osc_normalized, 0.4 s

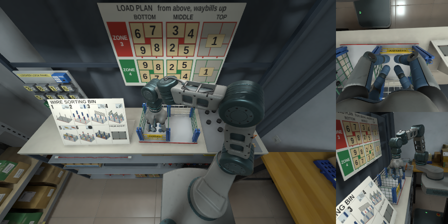R 360 231 1018, 0 1 -100, 72 70 1, 22, tips 0 -21 157, 20 0 157, 0 21 157, -21 0 157. Base. Camera 17 165 1552, 65 1 -76, 2 -100 0

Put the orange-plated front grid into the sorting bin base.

[0.013, -0.573, 0.070, -0.006, -0.004, 0.014, 0.72, 0.000, 0.000, 0.000, 0.000, 0.000, 0.000, 0.000, 0.000, 0.000, 0.000, 0.000, 0.000, 0.000, 0.000, 0.000]
